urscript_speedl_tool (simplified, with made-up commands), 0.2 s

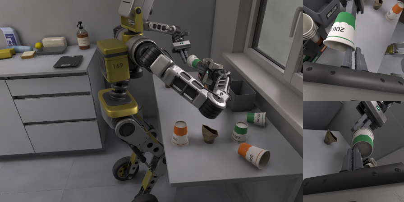R 247 501 1174, -45 12 88, 40 -86 32, 3. L 188 481 1249, 29 71 -65, -91 0 -41, 9. Base. Camera 1431, -2 51 86, 100 4 0

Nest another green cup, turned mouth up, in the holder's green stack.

right: speedl(in_tool([0.000, 0.000, 0.000, 0.00, 0.00, 0.00]), a=5)
right: rq_move(255)
left: speedl(in_tool([0.000, 0.000, 0.000, 0.01, 0.00, -0.01]), a=5)
left: rq_move(254)
set_base([0.000, 0.000, 0.00])
